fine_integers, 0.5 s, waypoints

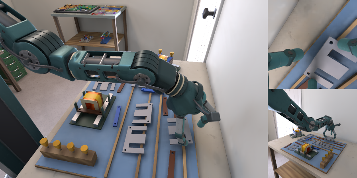R 747 30 68, 32 4 -95, -93 -17 -33, 75, tips 0 -25 148, 48 28 153, -50 29 152. Base. Camera 665 -288 455, -21 74 -64, 97 25 -3
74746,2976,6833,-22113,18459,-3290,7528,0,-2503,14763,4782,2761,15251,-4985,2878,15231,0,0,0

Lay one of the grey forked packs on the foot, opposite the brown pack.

69827,9962,7833,-24399,15366,-2531,6021,0,-2478,14760,1507,876,14444,-1696,985,14511,-1,0,-6
